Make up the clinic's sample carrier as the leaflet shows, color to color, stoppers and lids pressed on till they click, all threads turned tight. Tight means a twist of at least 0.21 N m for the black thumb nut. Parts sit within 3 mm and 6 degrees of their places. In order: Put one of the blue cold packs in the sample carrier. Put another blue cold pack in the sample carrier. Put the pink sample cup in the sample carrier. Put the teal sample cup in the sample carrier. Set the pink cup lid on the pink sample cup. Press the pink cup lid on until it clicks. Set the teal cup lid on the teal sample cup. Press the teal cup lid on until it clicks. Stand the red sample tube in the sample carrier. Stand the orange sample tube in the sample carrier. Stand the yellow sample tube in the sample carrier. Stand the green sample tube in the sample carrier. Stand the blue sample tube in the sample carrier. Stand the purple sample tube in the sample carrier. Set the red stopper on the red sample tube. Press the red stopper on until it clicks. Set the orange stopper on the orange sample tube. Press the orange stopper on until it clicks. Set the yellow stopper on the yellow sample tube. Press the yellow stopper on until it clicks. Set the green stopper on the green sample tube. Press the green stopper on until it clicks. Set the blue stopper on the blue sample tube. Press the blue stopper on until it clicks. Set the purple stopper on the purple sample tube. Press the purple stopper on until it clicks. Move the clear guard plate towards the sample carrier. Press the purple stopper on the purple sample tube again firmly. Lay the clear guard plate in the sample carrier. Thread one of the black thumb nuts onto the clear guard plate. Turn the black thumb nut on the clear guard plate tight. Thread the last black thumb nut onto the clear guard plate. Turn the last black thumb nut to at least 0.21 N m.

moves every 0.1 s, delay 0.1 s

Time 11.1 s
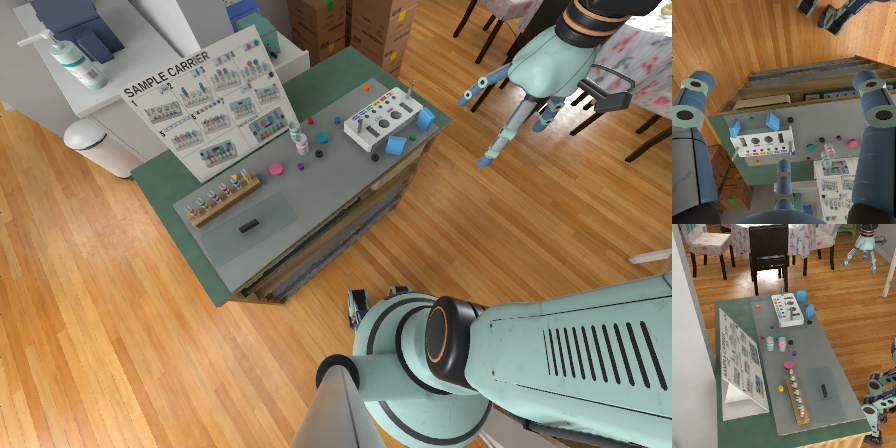C569 R573580326499600500400499496142t500418647i571541647m429541647e550502244

hold
B501500503
B504499513
B509497525
B513496537
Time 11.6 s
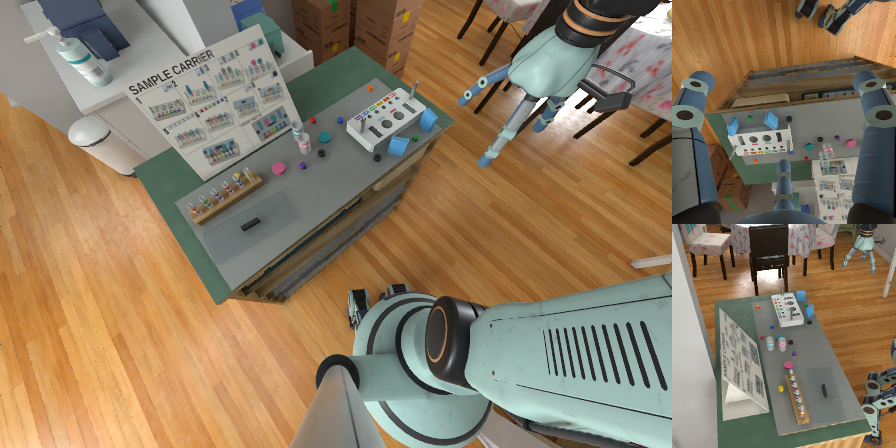C569 R573580326499600501400499496142t500418647i571541647m429541647e550502245

B517496548
B520495558
B523494566
B525494571
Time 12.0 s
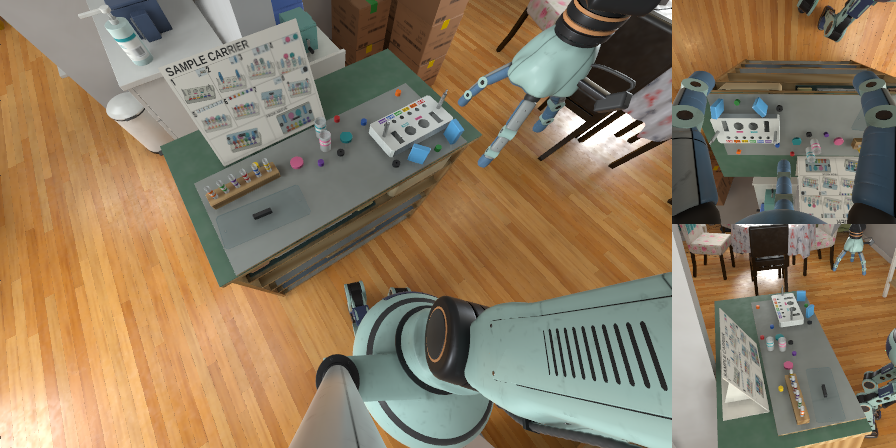C569 R573580326499600500400499496142t500418647i571541647m429541647e550502244

B526494574
B526494575
B526494575
B524494571
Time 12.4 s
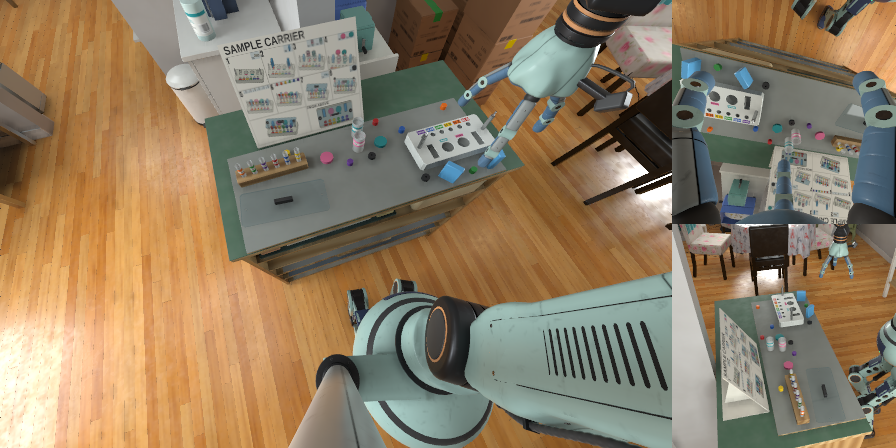C569 R573580326499600500400499496142t500418647i571541647m429541647e550502244

B523495566
B520495559
B517496551
B513497539
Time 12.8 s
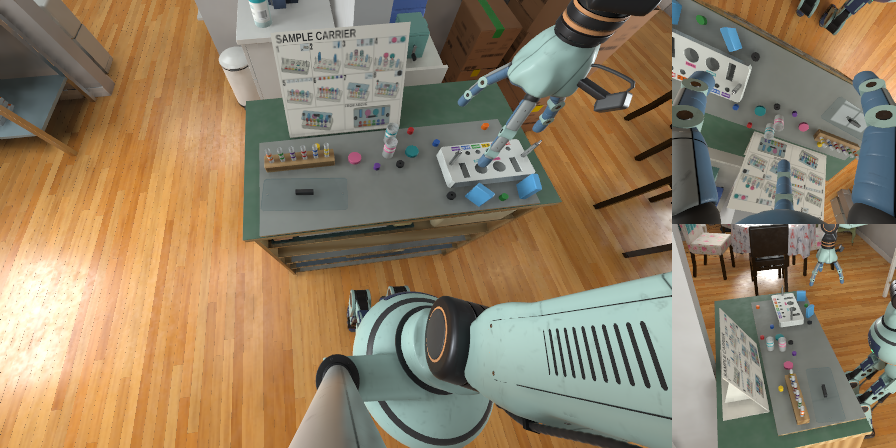C569 R573580326499600500400499496142t500418647i571541647m429541647e550502244

B510497528
B506498517
hold
hold
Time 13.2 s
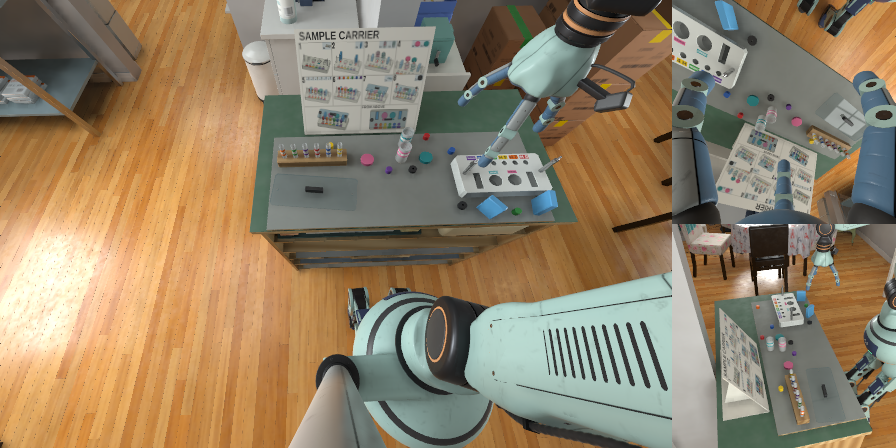C569 R573580326499600500400499496142t500418647i571541647m429541647e550502244

hold
hold
hold
R511500500500505500500t500509500i492495500m508495500
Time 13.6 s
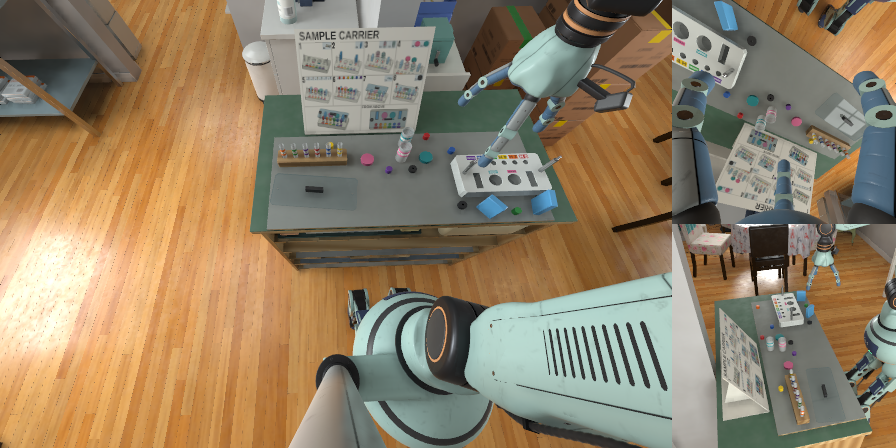C569 R573580326499600500400499496142t500418647i571541647m429541647e550502244

R524500499500510499500t500512500i490494500m510494500
R537502498499515499500t500511500i490495500m510495500
R547503498499519500500t500508499i491495499m509495499
R552504498500522500500t500506500i491495500m509495500
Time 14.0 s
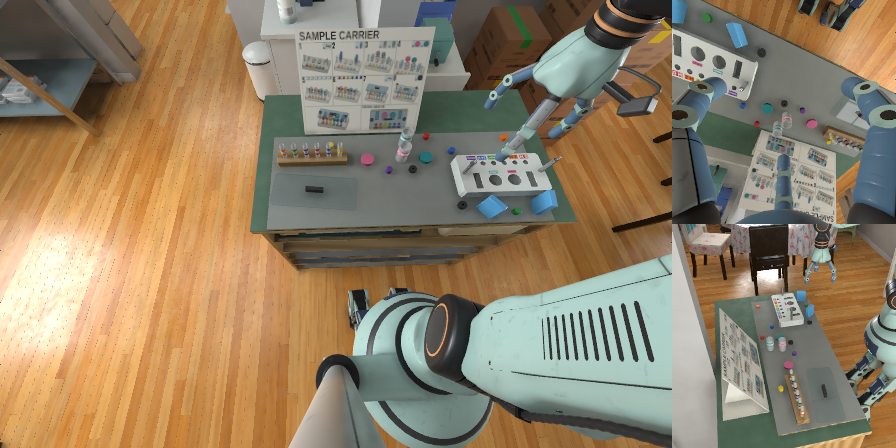C569 R588581326499600500402499517120t500431647i559534647m441534647e552502249

R551506498500522499500t500505500i491494500m509494500
R551508498500522499500t500506500i490494500m510494500
R550509498500521499500t500507500i490494500m510494500
R550512498500521499500t500508500i490495500m510495500
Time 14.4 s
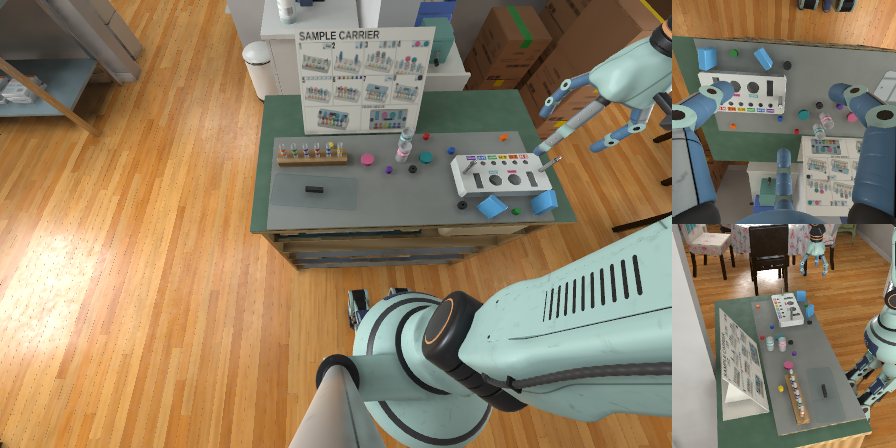C569 R611584325499600500413499549097t500439647i547527647m453527647e559504258

R550515499500522499500t500508500i490494500m510494500
R549518499500522499500t500508500i490494500m510494500
R546521498500521499500t500508500i490494500m510494500
R545526498500522499500t500509500i489494500m511494500
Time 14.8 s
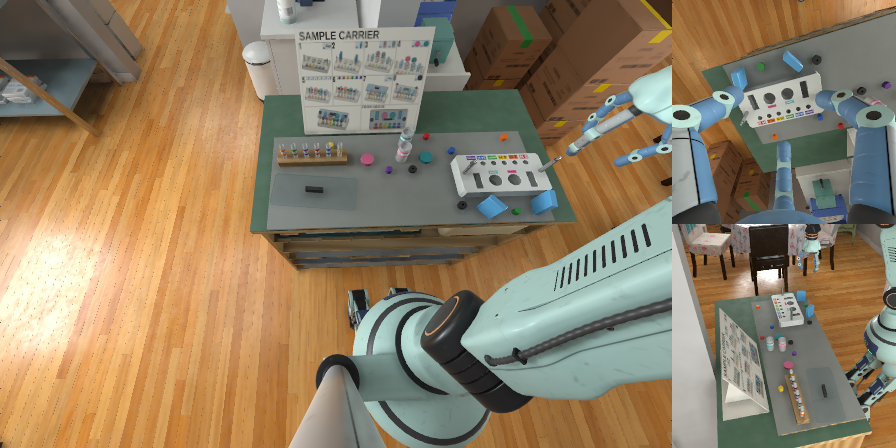C569 R632592324499600500433499575073t500449647i536521647m464521647e571509267

R542529499500521498500t500511500i489494500m511494500
R539533499500521498500t500512500i490494500m511494500
R535536499500521499500t500512500i495497500m505497500
R530541499500522499500t500512500i496498500m504498500
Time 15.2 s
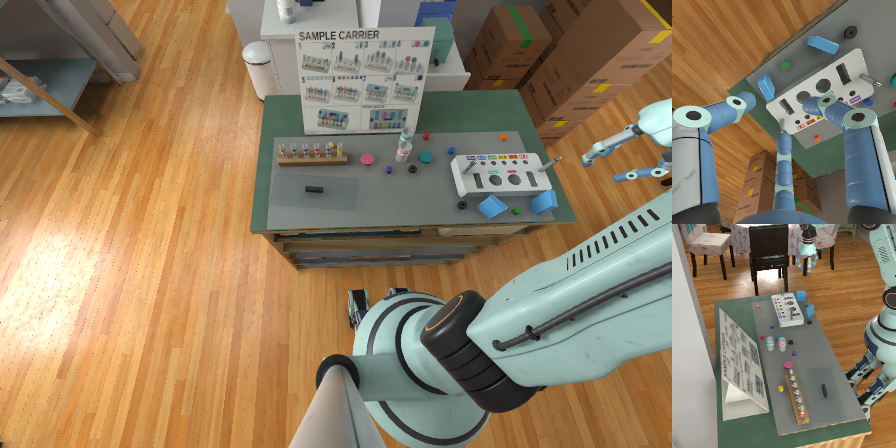C569 R650606323499600500461500592047t500462647i525514647m476514647e585516274

R525544499500522499500t500509500i499499500
R520547500501521499500t500508497i487493495m512493495
R515548500501521499500t500505500i499499500m501499500
R510546500500520499500t500509497i489494495m511494495
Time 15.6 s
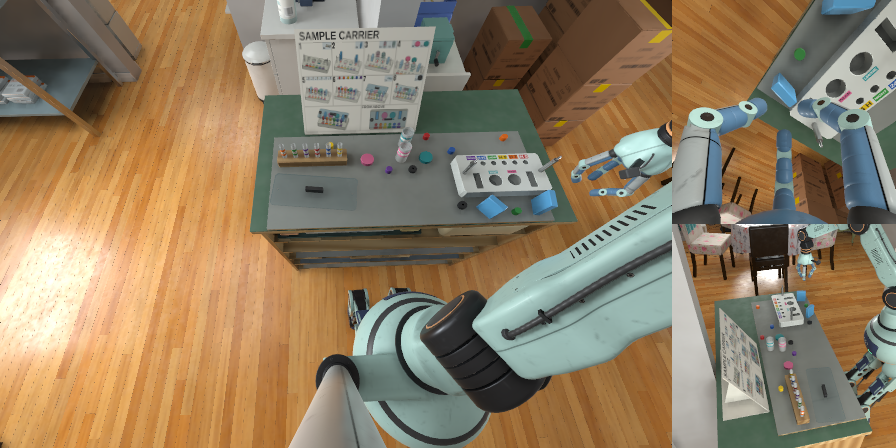C569 R659626323499600500493500600029t500473645i517510645m483510645e595524280

R506541500500517499500t500501501i505503502m495503502
R502532500500513499500t500499501
R500523500500510500500
R500511500501505500500
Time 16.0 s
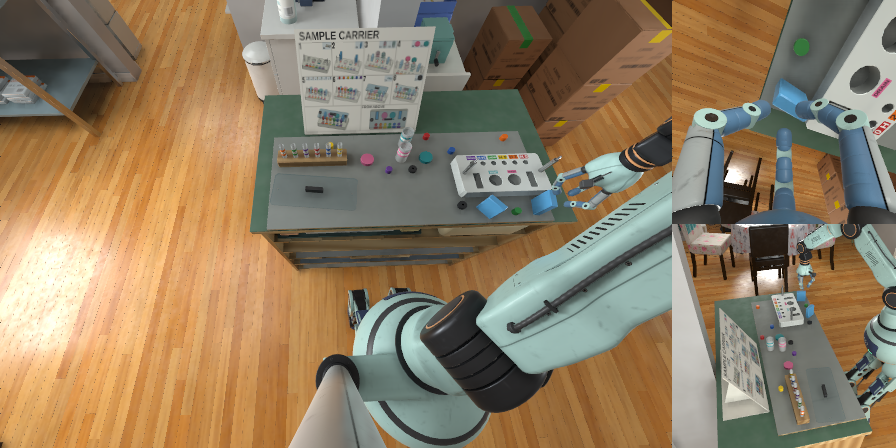C569 R661641323500600499515501599033t500475646i521512646m479512646e601531283

hold
hold
hold
R500509499500501500500
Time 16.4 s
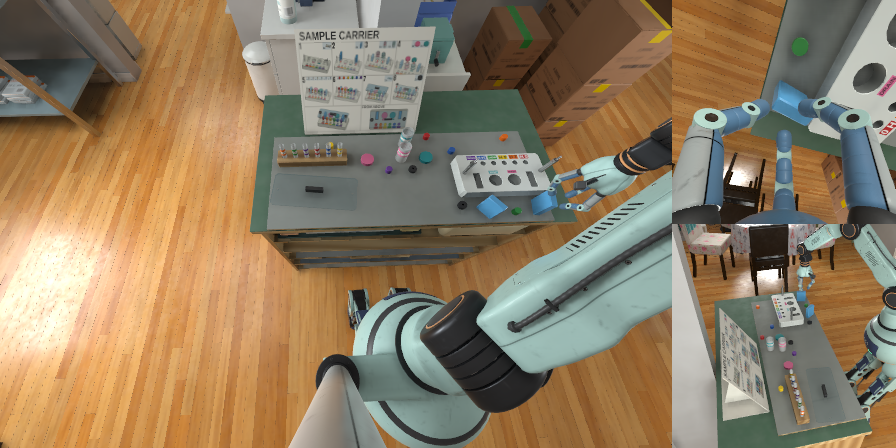C569 R661641323500600500516500599035t500474647i522513647m478513647e601531283

R500518497500503500500
R500521498
R500519499
R500515500
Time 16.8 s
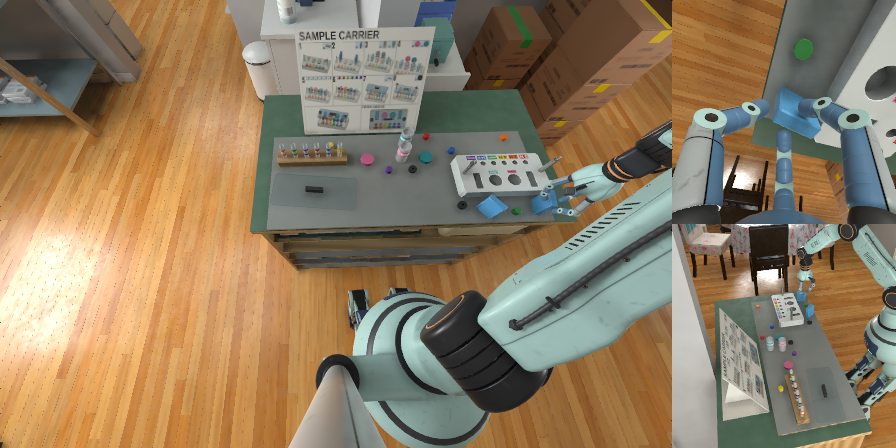C569 R661650322500600500519500598035t500474647i522513647m478513647e604534285

R499510500
hold
R500501500
hold
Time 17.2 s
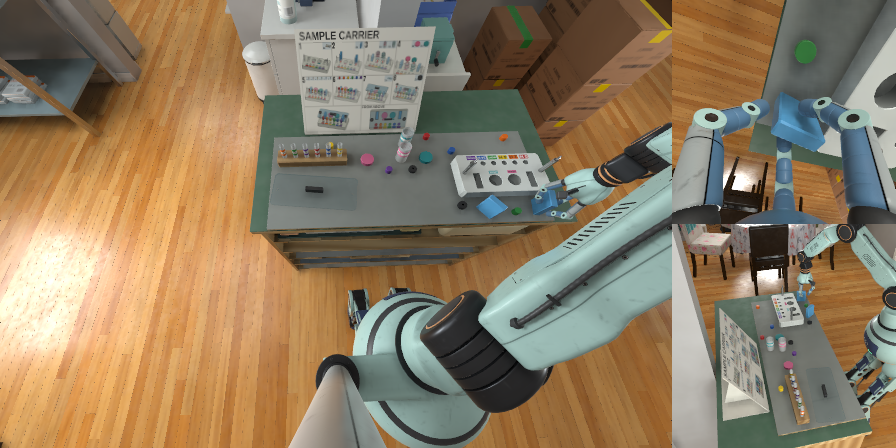C569 R661652322500600500518500598035t500474647i522513647m478513647e604535286

Rt500512500i490494500m510494500
Rt500503499i496497499m504497499
Rt500504500i497498500m503498500
Rt500505500i497499500m501500500
Rt500506498i493496497m507496497
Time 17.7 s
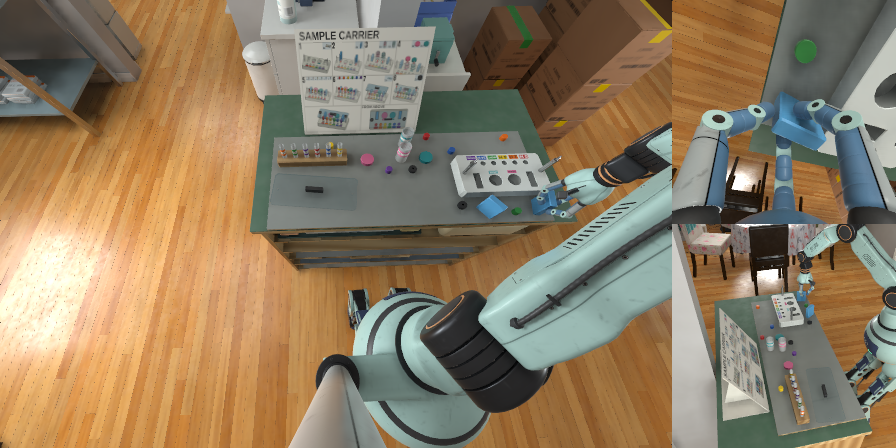C569 R661652322500600500518500598024t500480646i518510647m482510647e604535286

Rt500510496i487493494m513493494
Rt500511494i484491491m518490491
Rm516491492
Rm516492492
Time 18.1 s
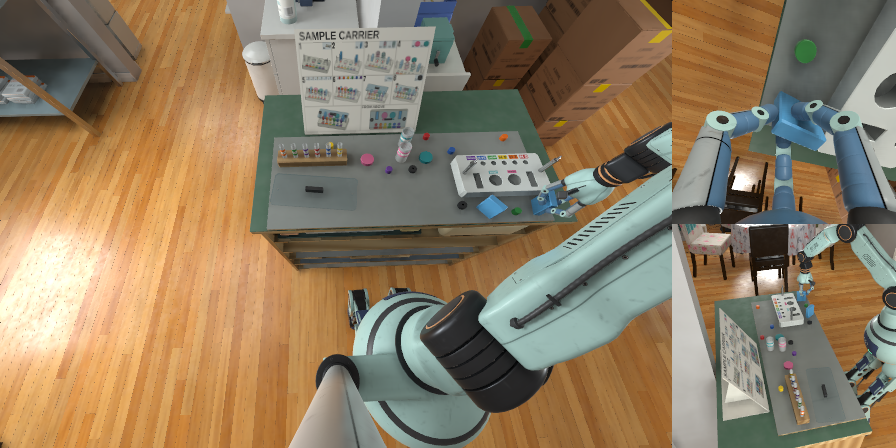C569 R661652322500600500518500598017t500485645i515508646m484508646e604535286

hold
hold
R500493500
R500485500
R500477500
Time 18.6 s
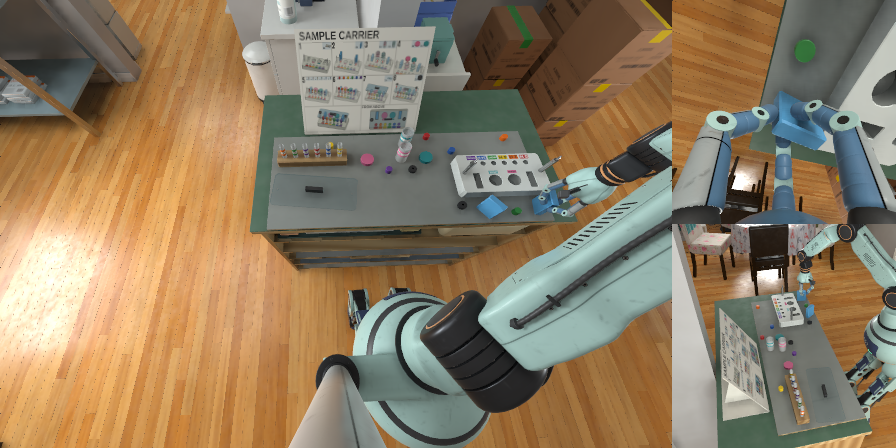C569 R661649322500600500518500598017t500485645i515508646m484508646e603534285

R500472502
R499469510500496500500
R498470519499493500500
R497480529499492500500
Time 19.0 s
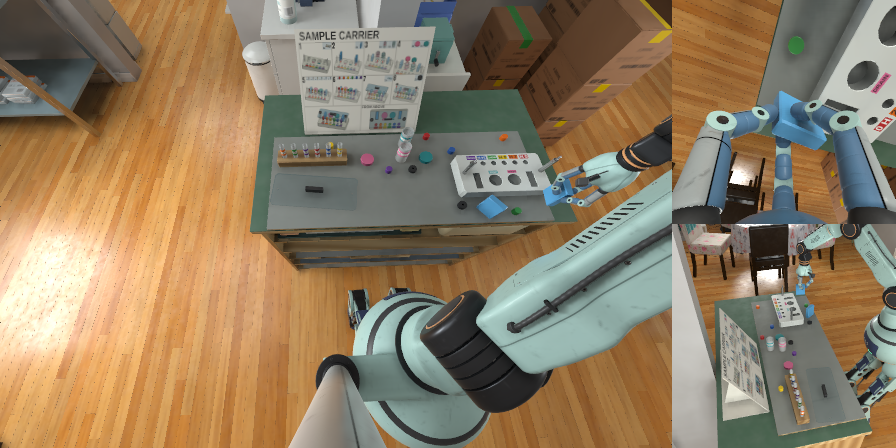C569 R660636327500600500513500599017t500485645i515508646m484508646e599530284

R496491536500491500500
R496503535500491500500
R497509530500493500500
R498513519501495500500
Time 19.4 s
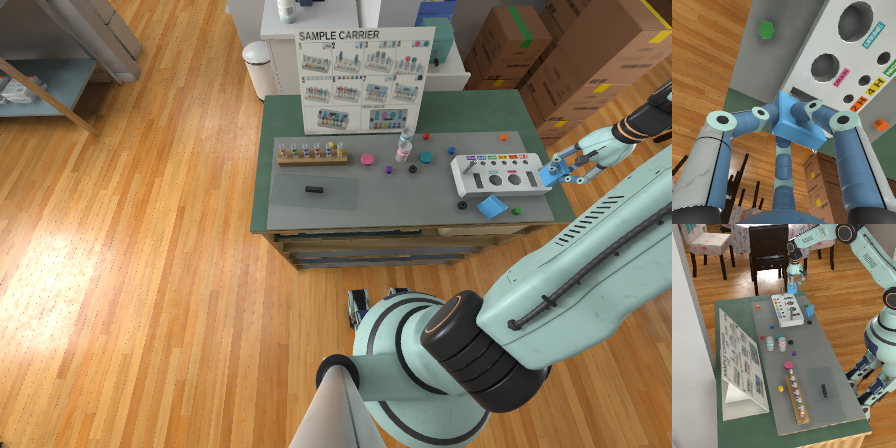C569 R659636341500600499500501600017t500485645i515508646m484508646e600536290

R499514509501496500500
R500509503
hold
hold
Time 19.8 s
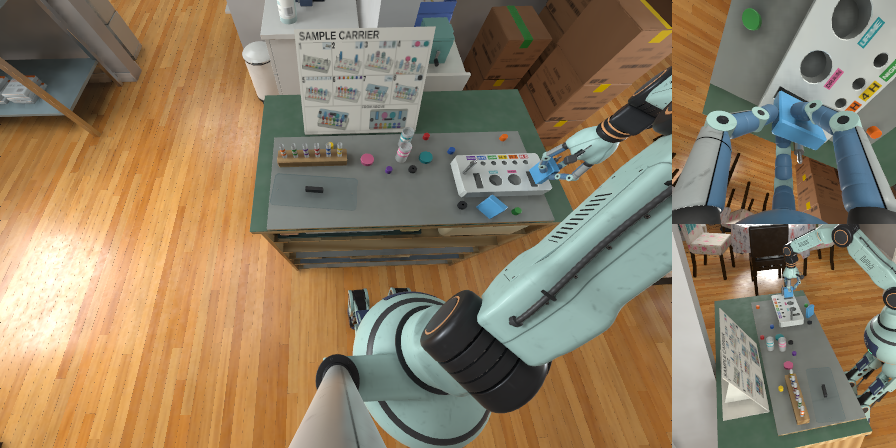C569 R659640344500600500497500600017t500485645i515508646m484508646e601538292

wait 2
R500500500
R500502500501500500500t500509496i484494492
R501504500502501501500
R501504500
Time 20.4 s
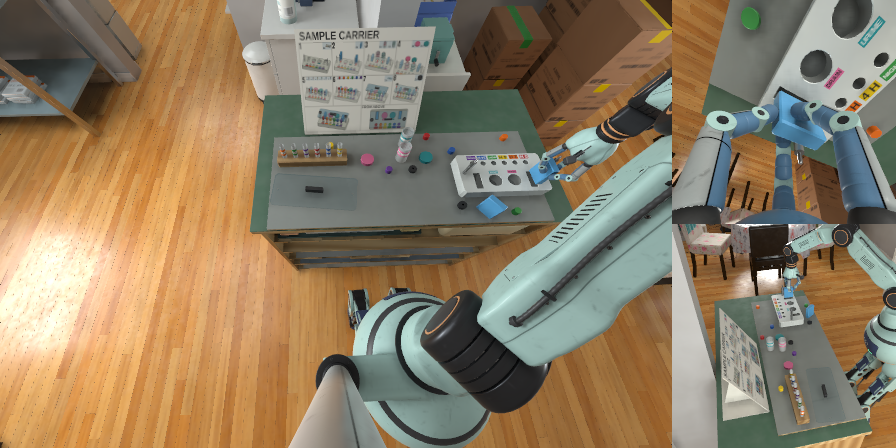C569 R659641344499600501498499600017t500485645i515508646m484508646e601538292

R500505500
R500505500
R500505500
R500504500
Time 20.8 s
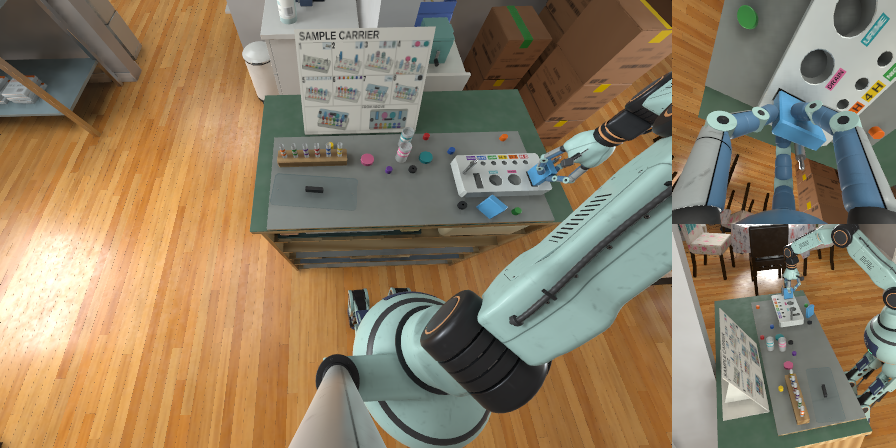C569 R659643344499600502498498600017t500485645i515508646m484508646e602539293

R499505500
R500505500
R500505500
R500505500
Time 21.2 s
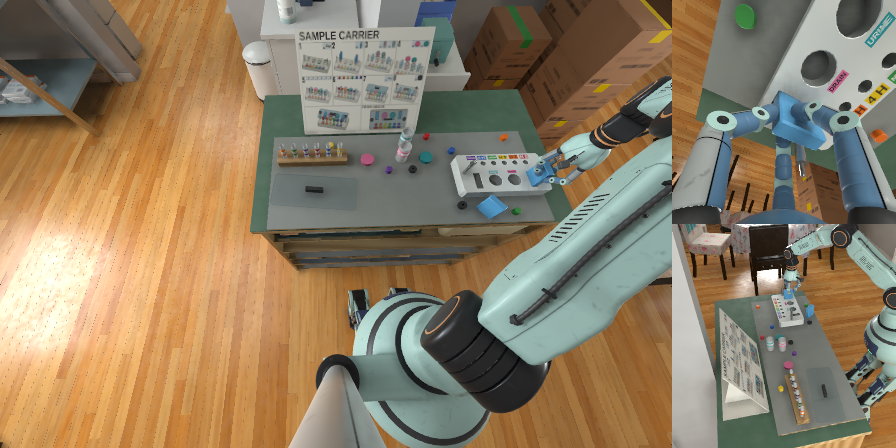C569 R659645344499600502498498600017t500485645i515508646m484508646e602540293

R500505500m517493491
R500504500
R500504500
R500505500
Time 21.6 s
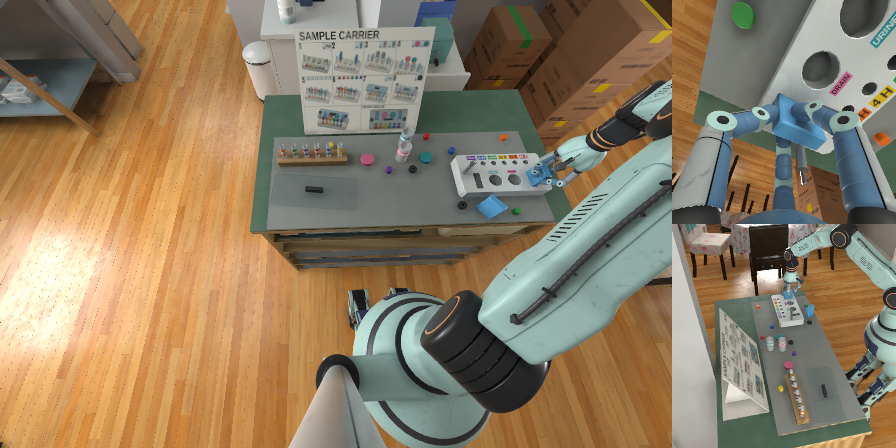C569 R659647344499600502498498600017t500485645i515508646m484508646e603541294

R500505500
R500505500
R500504500t500506497i488495494m513494493
R500503500t500502499i496498498m504498498
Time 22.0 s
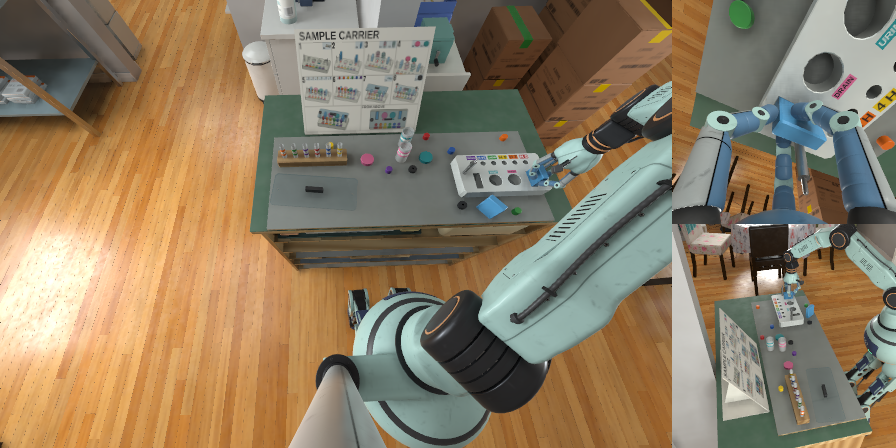C569 R659649344499600502498498600017t500485645i515508646m484508646e603542294

Rt500499500i501501500m499501500
Rt500497500i503502500m497502500
Rt500496500i504503500m496502500
Ri503502500
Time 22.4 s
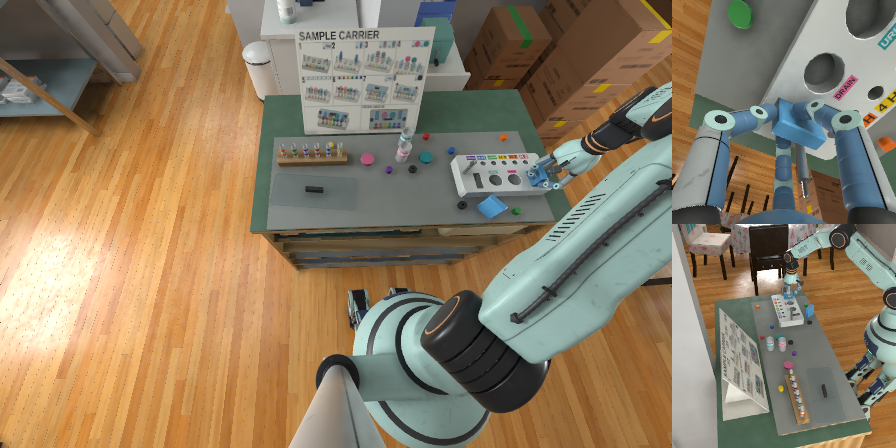C569 R659650344499600502498498600024t500482645i518510646m481510646e603542294

Rt500497500m498501500
Rt500497500i501501500m499501500
Rt500497501
R500499500i501501500m500501500
R500494500t500498501
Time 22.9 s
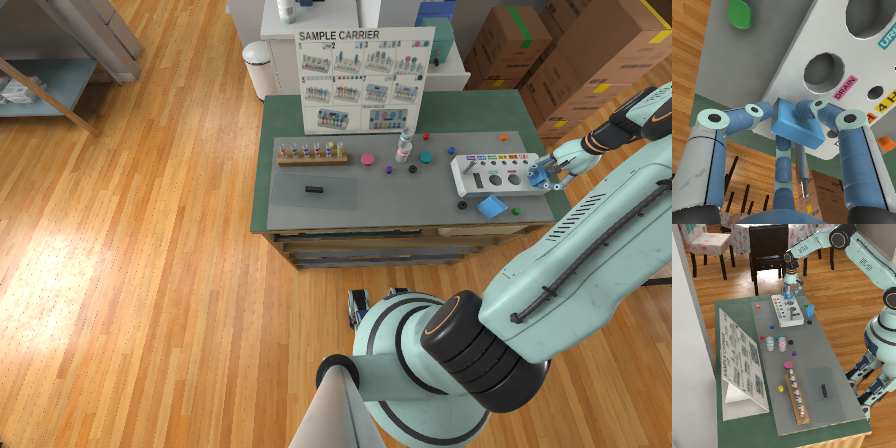C569 R659650344499600502498498600030t500477646i520511646m479511646e603542294

R500488500
R500482500
R498478498500498500500t500498500i502501500m498501500
R486474491499491500500t500498500
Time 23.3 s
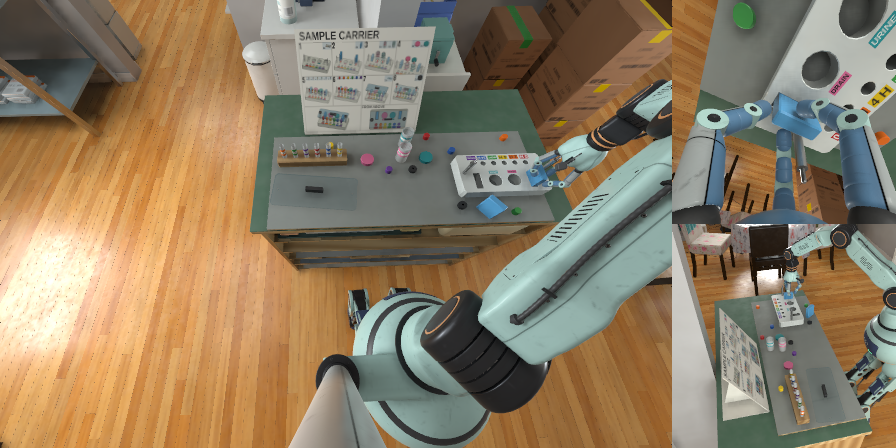C569 R659644344499600502497498600031t500476647i521512646m480512646e601539292

R473472483499484499500m498501500
R463479476499480499500
R458490472499480500500
R456498471499480501500
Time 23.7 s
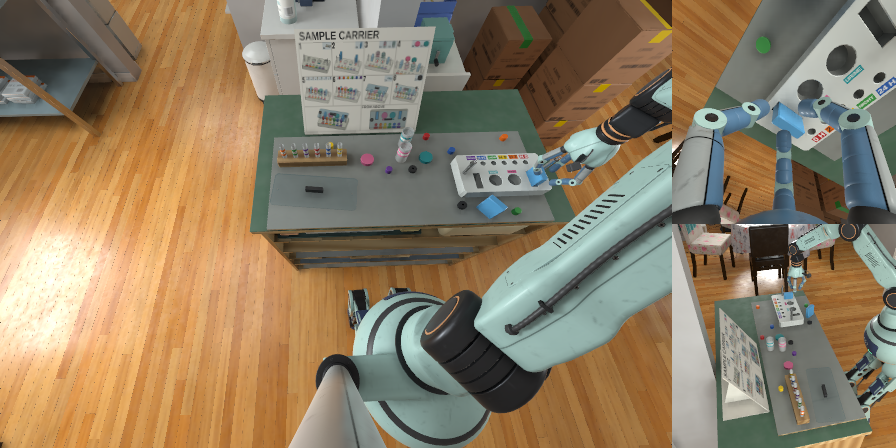C569 R646634335501600501473499596035t500474647i522513646m478513646e589524284

R456503472499480501500
R460508475499481501500
R466513478499483501500
R478516485499487500500
